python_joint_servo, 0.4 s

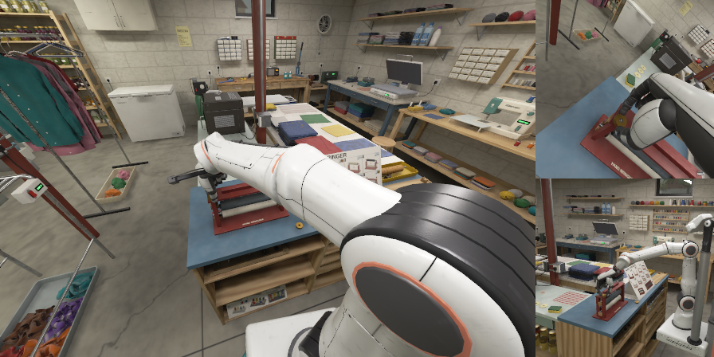R joints -30 -4 111 -22 40 8, 554 275 200, 4 1 -100, 94 33 4, 9, tips 19 45 176, 28 91 177, 5 61 91, -14 59 82, -31 59 74. Torso joints 457. Base. Camera 25 144 676, 78 -13 -62, -16 -99 0
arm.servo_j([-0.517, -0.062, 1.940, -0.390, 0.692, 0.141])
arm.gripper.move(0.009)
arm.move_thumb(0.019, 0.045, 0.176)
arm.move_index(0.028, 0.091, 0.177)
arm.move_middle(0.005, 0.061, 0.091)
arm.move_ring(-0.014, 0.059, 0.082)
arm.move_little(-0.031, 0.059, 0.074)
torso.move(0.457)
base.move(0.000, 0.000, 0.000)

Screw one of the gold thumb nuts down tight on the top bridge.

arm.servo_j([-0.516, -0.060, 1.938, -0.394, 0.691, 0.146])
arm.gripper.move(0.013)
arm.move_thumb(0.020, 0.043, 0.176)
arm.move_index(0.030, 0.095, 0.177)
arm.move_middle(0.004, 0.061, 0.093)
arm.move_ring(-0.014, 0.058, 0.084)
arm.move_little(-0.031, 0.059, 0.075)
